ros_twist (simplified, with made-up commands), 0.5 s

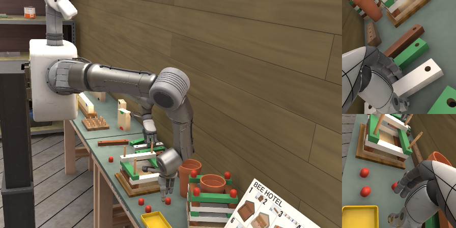R 444 -294 113, 0 0 -100, 42 91 0, 41, tips 14 22 134, 25 79 135, 7 79 135, -11 80 132. L 584 391 21, 0 0 -100, -8 100 0, 36, tips 14 -25 134, 25 -77 136, 6 -77 135, -12 -77 132. Camera -37 -1546 926, 34 88 -33, 94 -34 7

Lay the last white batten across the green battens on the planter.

right_twist: {linear: {x: 0.000, y: 0.000, z: 0.000}, angular: {x: 0.00, y: 0.00, z: 0.00}}
right_gripper: {position: 0.041}
right_thumb: {thumb_x: 0.000, thumb_y: 0.000, thumb_z: 0.000}
right_index: {index_x: 0.000, index_y: 0.000, index_z: 0.000}
right_middle: {middle_x: 0.000, middle_y: 0.000, middle_z: 0.000}
right_ring: {ring_x: 0.000, ring_y: 0.000, ring_z: 0.000}
left_twist: {linear: {x: 0.000, y: 0.000, z: -0.003}, angular: {x: 0.00, y: 0.00, z: 0.00}}
left_gripper: {position: 0.032}
left_thumb: {thumb_x: 0.000, thumb_y: -0.006, thumb_z: 0.000}
left_index: {index_x: 0.001, index_y: 0.007, index_z: -0.001}
left_middle: {middle_x: 0.000, middle_y: 0.007, middle_z: 0.000}
left_ring: {ring_x: 0.000, ring_y: 0.009, ring_z: 0.000}
